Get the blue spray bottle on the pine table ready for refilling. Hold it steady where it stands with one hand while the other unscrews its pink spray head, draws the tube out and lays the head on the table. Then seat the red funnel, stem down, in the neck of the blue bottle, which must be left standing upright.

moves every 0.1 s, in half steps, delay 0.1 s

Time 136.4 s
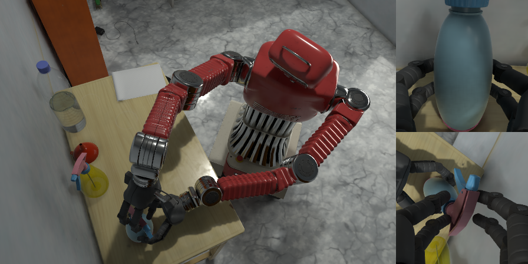C560 R476703302484591462455459421028t519478647i518522646m482522647r482477647e503686396 L472738304412520457456499590058t519537645i518464645m482460646r482542646e601734353

Li501550479m501551480r501447479
R503496502502496501500i500496500 Li501550479m501551480r501447479
Rr500502499 Li501550479m501551480r501447479
Li501550479m501551480r501447479
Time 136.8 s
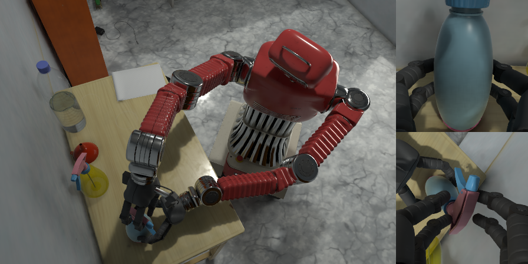C560 R476703303487592462463460416028t519478647i518522647m482522647r482478647e503686396 L472738304412520457456499590057t519537646i518464645m482460646r482542646e601734353

Rt500499500i500498499m500501500r500499499 Lt499466489i501550479m501551480r501447479
R500496500t500495500i500502499m500504500r500494500 Li501550479m501551480r501447479
R500494500498500499500t500492500i500507499m500508500r500491500 Li501550479m501551480r501447479
R500484500496504500500t500490500i500512499m500511500r500489500 Li501550479m501551480r501448479
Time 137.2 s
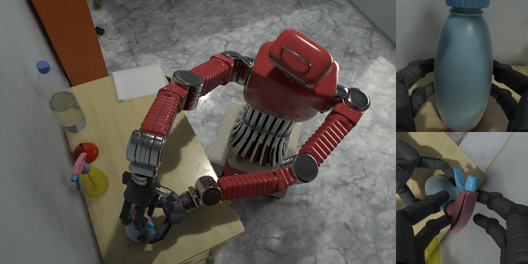C560 R476702303487592462463460416032t519475647i518523647m482524647r482476646e503686395 L472738304412520457456499590058t518538646i518464645m482460646r482542646e601734353

R498470503491508499500t500489500i500515500m500512500r500488500 Li501550479m501551480r501448479
R502458504488514497500t500489500i500514500m500512500r500488500 Li501550479m501551480r501448479
R501450506486524492500 Li501550479m501551480r501448479
R503454511486544482500 L502500501i501550479m501551480r501448479
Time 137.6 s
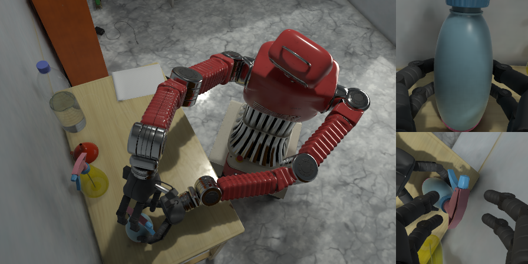C560 R476696303486589457455456422060t519462647i518538646m482538647r482462647e502684397 L471738304412521457456499590058t518537646i518464645m482460646r482541646e601734353

R507460516487564471500 Li501550479m501552480r501448479
R504474519488580462500 L500502500i501550479m501551480r501448479
R507486516489590458500 Li501550479m501552480r501448479
R500494512489594458500e508492505 L500504500i501550479m501551480r501448479
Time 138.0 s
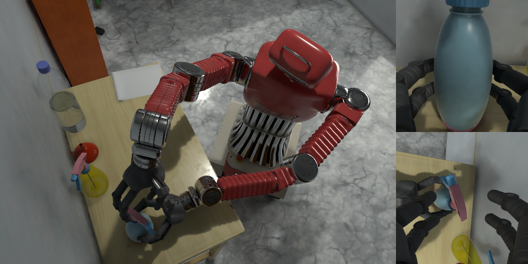C560 R477690306484589457416465459065t519460647i518541646m482541647r482460646e504680399 L471738304412520457456499590058t518537646i518464646m482460646r482541646e601734353

R499494506486594458500 Li501550479m501552480r501448479
R499496502483596456500 Li501550479m501552480r501448479
R496498502483596456500 Li501550479m501552480r501448479
R496498502483598456500 Li501550479m501552480r501448479
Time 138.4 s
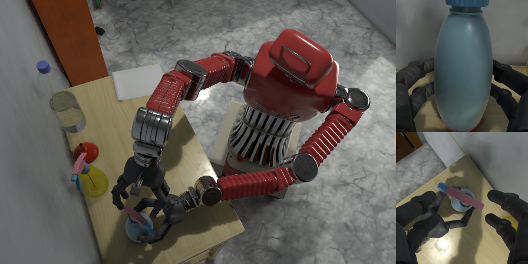C560 R477689307483589458404495528065t519460647i518541646m482541647r482459646e505679400 L471738304412521457456499590058t518537646i518464646m482460646r482541646e601734353

R499498502482598458500 L502504501i501550479m501552480r501448479
R496498502482598458500 Li501550479m501551480r501448479
R496496502480598457500 Li501550479m501552480r501448479
R499496502480598460500 Li501550479m501552480r501448479
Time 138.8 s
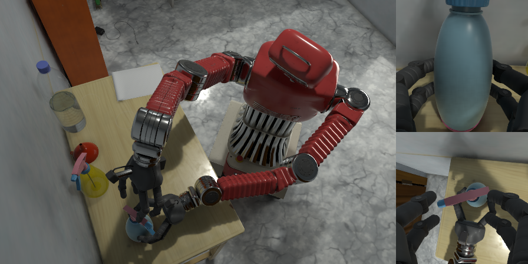C560 R476689307481589459450527582065t519460647i518541646m482541647r482459646e505679399 L471738304412520457456499590058t518537646i518464646m482460646r482541646e601734353

R495496504480596460500 Li501550479m501552480r501448479
R499498502479596458500 Li501550479m501552480r501448479
R496498502479596458500 Li501550479m501552480r501448479
R496498502478596460500 Li501550479m501552480r501448479
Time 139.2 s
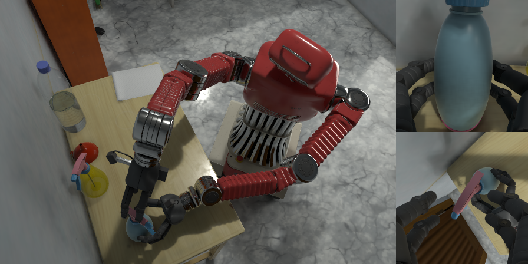C560 R475689308479589460526545586065t519460647i518541646m482541647r482459646e505679399 L471738304412520457456499590058t518537646i518464646m482460646r482541646e601734353

R499498502479596461500 Li501550479m501552480r501448479
R496498502478598460500 Li501550479m501552480r501448479
R499496502476596459500 Li501550479m501552480r501448479
R496496502476596459500 Li501550479m501552480r501448479
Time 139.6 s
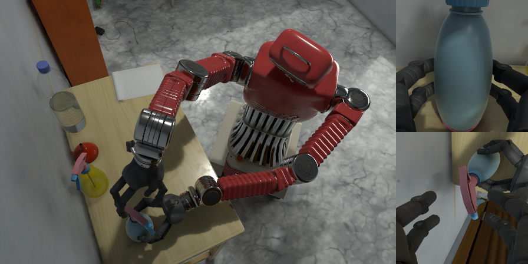C560 R475689308477589461585538537065t519460647i518541646m482541647r482459646e506679399 L472738304412521457456499590058t518537646i518464646m482460646r482541646e601734353

R496496502476598459500 Li501550479m501552480r501448479
R499500502475598461500 Li501550479m501552480r501448479
R496498502475598461500 Li501550479m501552480r501448479
R494498499472598461500 Li501550479m501552480r501448479
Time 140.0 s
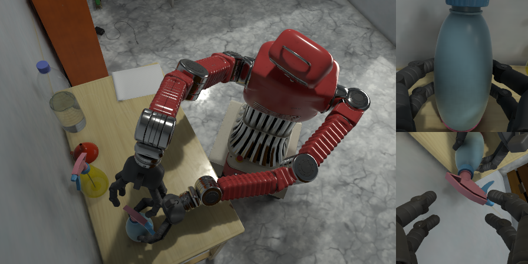C560 R474689308475589461593510464065t519460647i518541646m482541647r482459646e505678399 L471738304412521457456499590058t518537646i518464646m482460646r482541646e601734353

R495500492469596462500 Li501550479m501552480r501448479
R490506489468592464500e497498501 Li501550479m501552480r501448479
R490516486472588466500 Li501550479m501552480r501448479
R490538486480574468500 Li501550479m501552480r501448479
